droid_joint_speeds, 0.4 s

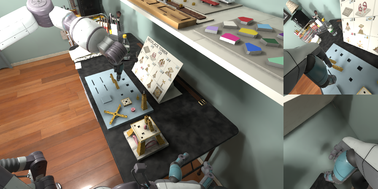R joints 39 20 46 121 33 -65 66, 648 -641 997, 90 31 -30, 32 -95 0, 45, tips 21 26 153, 30 91 154, 6 91 154. L joints 136 14 -113 90 81 -102 130, 767 20 909, -11 8 -99, -49 -87 -1, 16, tips 21 -32 153, 23 -84 155, 9 -54 93. Torso joints 363. Base. Camera 372 -719 1540, 44 57 -70, 78 -63 -2

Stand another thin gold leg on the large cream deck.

[0.01, 0.01, 0.00, 0.00, 0.00, -0.02, 0.01, 0.62, 0.000, 0.000, 0.000, 0.000, 0.000, 0.000, 0.000, 0.000, 0.000, -0.05, 0.32, -0.07, -0.17, 0.20, -0.01, 0.22, 0.86, 0.000, 0.000, 0.000, 0.000, 0.000, 0.000, 0.000, 0.000, 0.000, -0.010, 0.000, 0.000, 0.000]
